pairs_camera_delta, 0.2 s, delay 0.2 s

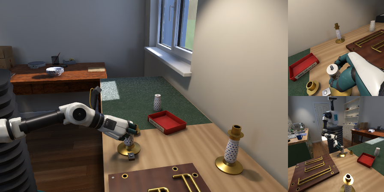R -63 134 812, 35 35 87, 88 19 -43, 31, tips 15 22 124, 24 68 126, 6 70 125, -10 40 62, -21 40 56. Base. Camera 526, 2 -93 -37

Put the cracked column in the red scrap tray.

position x=+1 y=-39 z=-15 rotation rx=+0.1 ry=+0.0 rz=+0.0 grip=-17 thumb thumb_x=+2 thumb_y=+24 thumb_z=-6 index index_x=-2 index_y=-13 index_z=-3 middle middle_x=+0 middle_y=-14 middle_z=-4 ring ring_x=+0 ring_y=+0 ring_z=-4 little little_x=+0 little_y=+1 little_z=-3 | base forward=+0 left=+0 turn_left=+0.0
